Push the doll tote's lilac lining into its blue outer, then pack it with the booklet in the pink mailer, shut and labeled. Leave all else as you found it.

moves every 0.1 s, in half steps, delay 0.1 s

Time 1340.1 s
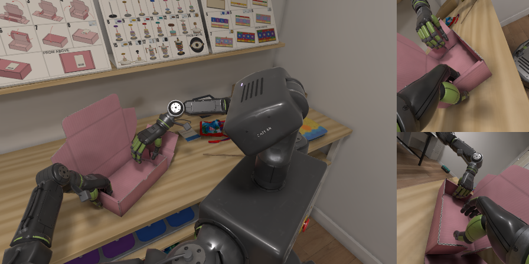C535 R455662432477595479430468436050t515514625i521579625m504580626r487579622l473582609e556620467 L422675391500600501444501417006t514464625i521443625m504444625r487445622l473444609e424629300

R534498472500502500500
R532498473
R532498473
R529498473500502500500e523488502
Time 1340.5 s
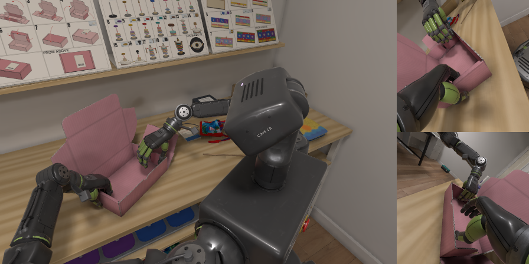C535 R462662426477595479429469437050t514514624i521579625m504580626r487579622l473582609e563619467 L422675391500600501444501417006t514464625i521443625m504444625r487445622l473444609e424629300

R528496477
R518488487t501499500 L500498497i500501500l499499500
R509480498
R503458516497500503500
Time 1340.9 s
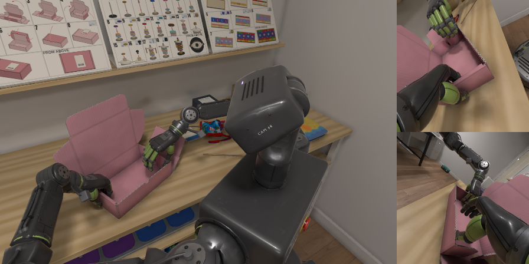C535 R466660422476595479429469437049t514515624i521579625m504580626r487579622l473582609e566616468 L422675391500600501444501417006t514465625i521444625m504444625r487444623l472443609e424629300

R503438534494500505500t501499500
R507426549492500509500
R516424560491500511500
R528440571491500511500e536492499
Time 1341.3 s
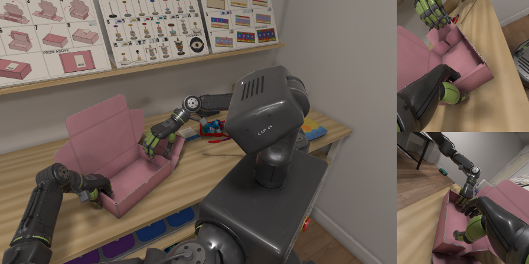C535 R467649429472593476430463439050t515514624i521579625m504580626r487579622l473582609e569616468 L422675391500600501444501417006t514465625i521443625m504444625r487444623l472443609e424629300

R536462580491500511500 Lt500494498r501504498l501500500
R542482587491500511500
R547498594491500511500
R548504591491500511500 Ll500499500
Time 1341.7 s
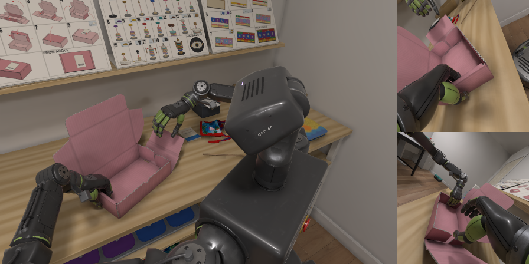C535 R474640446465588469434453442050t515514624i521579625m504580626r487579622l473582609e578616467 L422675391500600501444501417006t514465625i521443625m504444625r488444622l473443609e424629300

R544504583492500509500 Lt501494498
R534502563495500507500 Lr500503499
R522500539495500504500
R510498518
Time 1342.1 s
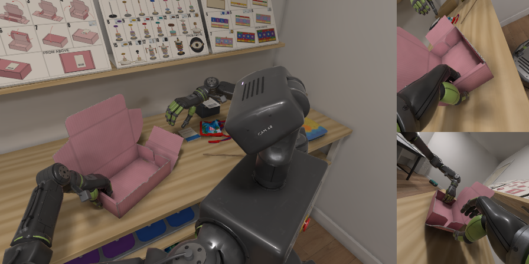C535 R484640465458583463438444445050t515514624i521579625m504580626r487579622l473582609e583620466 L422675391500600501444501417006t514465624i521443625m504444625r487444622l473442609e424629300

R503498503500500500500
hold
hold
Lt500495499m500501499
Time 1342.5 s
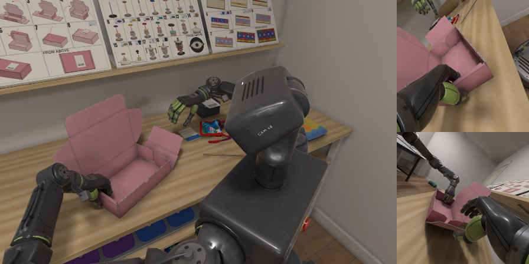C535 R484640467458583463438444446050t515514624i521579625m504580626r487579622l473582609e583620466 L422675391500600501444501417006t514465624i521443625m504444625r487444622l473442609e424629300

Lt500498500m500501500r500501500
Lt500501500i500499500m500499500r500499500l500499500
Lt500503500i500496500m500497500r500497500l500496500
Lt500505500i500494500m500495500r500495500l500494500
Lt501512499i500488500m500488500r500485499l500490500
Lt501509499m500489500r500488499l500490500
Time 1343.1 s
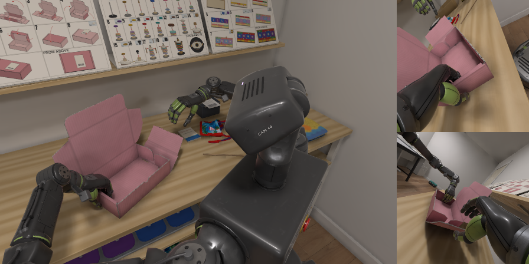C535 R484641467458583463438444446050t515514624i521579625m504580626r487579622l473582609e583620466 L422675391500600501444501417013t514468625i521440625m504441625r487441622l473438609e424629300

Lr500492499l500492500
Lt500501500
hold
hold
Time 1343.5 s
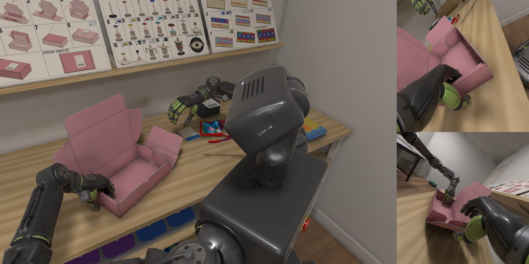C535 R484641467458583463438444446050t515514624i521579625m504580626r487579622l473582609e583620466 L422675391500600501444501417032t515477624i521430625m504430625r487429621l473427609e424629300

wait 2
L500496497
L500492497
L502488499
L502488499
L502490499
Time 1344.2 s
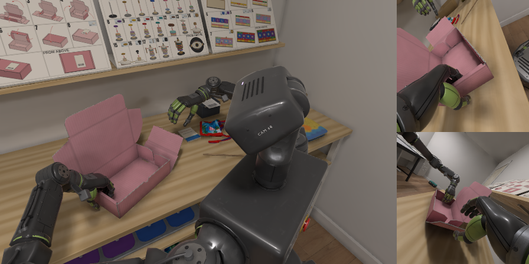C535 R484641467458583463438444446050t515514624i521579625m504580626r487579622l473582609e583620466 L422674391500600501444501417032t515477624i521430625m504430625r487429621l473427609e424629300

L499492498
L499494498
hold
hold
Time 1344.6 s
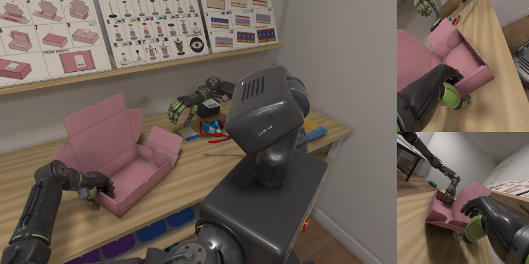C535 R484641467458583463438444446050t515514624i521579625m504580626r487579622l473582609e583620466 L422672391500600501444501417032t515477624i521430625m504430625r487429621l473427609e423628300

R499504511498498501500 L500482497500498500500
R499512530498494504500e467522504 L500464497
R496526545495492507500e449536504 L502442499500494500500
R494544552492490506500e436542499 L508426504500490500500
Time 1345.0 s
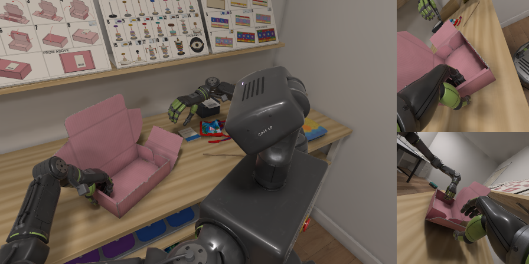C535 R484643471457581460441442445050t515514624i521579625m504580626r487579622l473582609e580622466 L422667391500600501445501416032t515477624i521430625m504430625r487429621l473427609e423627300

R494564539494490505500e434554493 L521430516500486500500
R494576518497494505500e450562487 L537450532500480500500
R489574493495496504500e467558483 L554472549500472500500
R485558476e484540487 L565490558500468500500
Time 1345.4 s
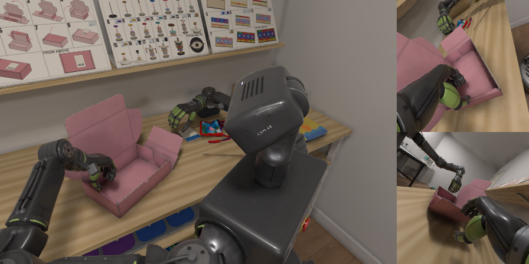C535 R482657478456577454447436445050t515514624i521579625m504580626r487579622l473582609e567633465 L428655397500600501457500410032t515477624i521430625m504430625r487429621l473427609e422620302

R483538470e496522493 L566506560500468500500
R484518472501500502500 L558522553502470499500
R488508479 L542548538502478499500
R493502488 L525570523500484500500
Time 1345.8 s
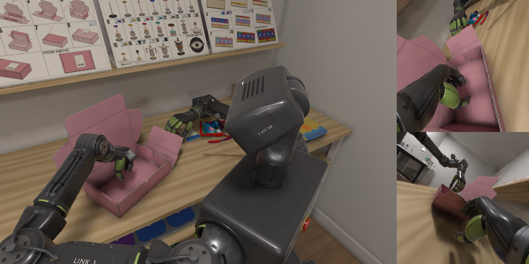C535 R479665472456576453448435445050t515514624i521579625m504580626r487579622l473582609e566640463 L441658409500600500478500402032t515477624i521430625m504430625r487429621l473427609e423618311

L513576512500490500500e505530509
L507572505503494500500e505530506
L503556500
L502540499
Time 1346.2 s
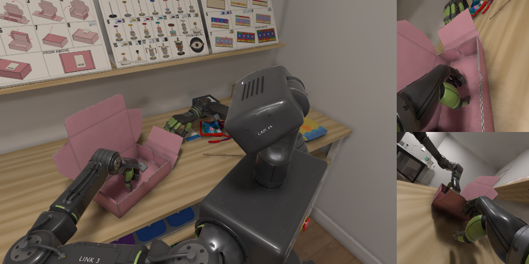C535 R478665472456576453448435445050t515514624i521579625m504580626r487579622l473582609e566640463 L444674412500600500485500401032t515477624i521430625m504430625r487429621l473427609e424625314

L500524500500500500500
L500518497
hold
hold
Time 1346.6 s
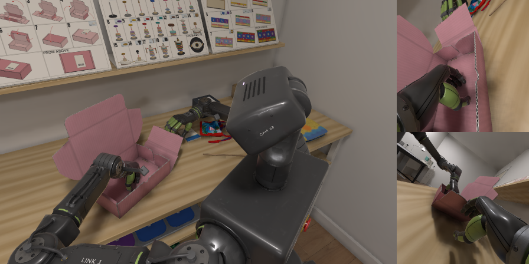C535 R478665472455576453448435445050t515514624i521579625m504580626r487579622l473582609e566640463 L444677413500600501485501401033t515478624i521430625m504430625r487429621l473427609e424627314

L499518496t501498501i500500501
R499496498
R496492493 Li500499500
R491486486 Lt501492499i500502499m500502500
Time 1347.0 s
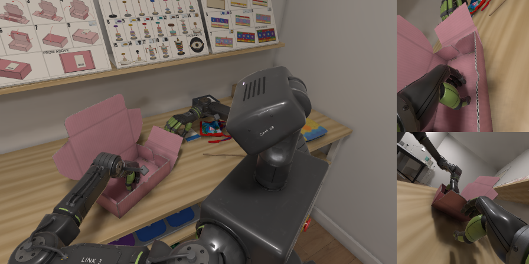C535 R478665471456576453448435445050t515514624i521579625m504580626r487579622l473582609e566640463 L444677413500600500485500401033t515478625i521430625m504430625r487429621l473427609e424627315

R485478476 Lt501489498i500504499
R477470467502500499500 L500520494t500498499i500499500m500499500
R471468462503498497500 Lt500499500
R465470461503496497500
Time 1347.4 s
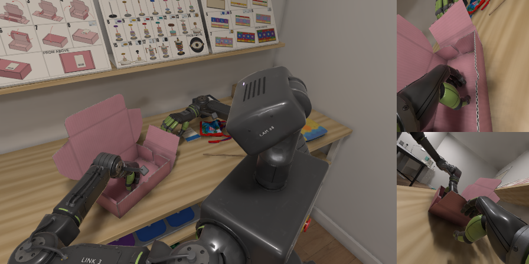C535 R474659465457577454447436444050t515514624i521579625m504580626r487579622l473582609e566639463 L444677412500600500485500401032t515477624i521431625m504430625r487429621l473427609e424627315

R462474461503494497500
R461480460505494496500m500500499e471488503 Li501499501
R461488457505494496500e470490502
R461498454505492496500e467494499 Lt500497501
